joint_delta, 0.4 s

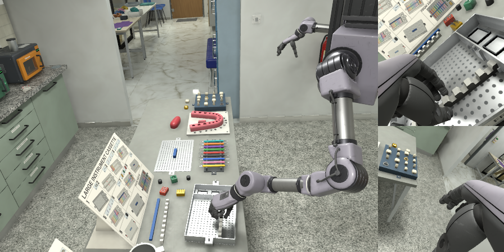R joints 2 81 92 80 -56 2, 489 -630 332, 0 0 -100, 100 0 0, 96, tips 15 -12 123, 26 105 124, 5 106 125, -16 106 122, -40 102 103. L joints -34 42 99 0 -35 57, 316 528 23, 2 6 -100, -91 -40 -5, 19, tips 15 -30 125, 22 -63 126, 5 -64 126, -11 -40 66, -27 -37 59. Torso joints 786. Base. Camera -135 1263 946, 53 -68 -50, -81 -58 -8

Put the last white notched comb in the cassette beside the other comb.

R508494498496492497500t500500500 L485605550559455563501t500501500i500500500m500499500r500500500l500500500 B500500500
